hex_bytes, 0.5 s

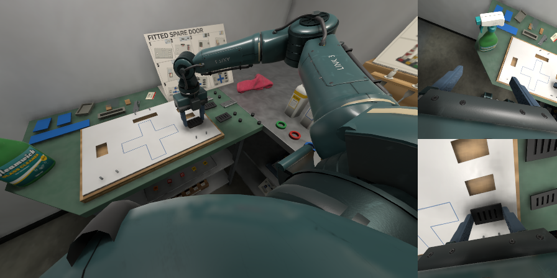R -61 378 425, 2 100 -1, 86 -2 51, 65. L -448 108 81, -30 88 36, 78 1 63, 105. Base. Head -31 49. Camera 418, 0 76 65, 100 0 0

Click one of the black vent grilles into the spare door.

8067FB87B80080080087D8008008008008008000C0800800800800800
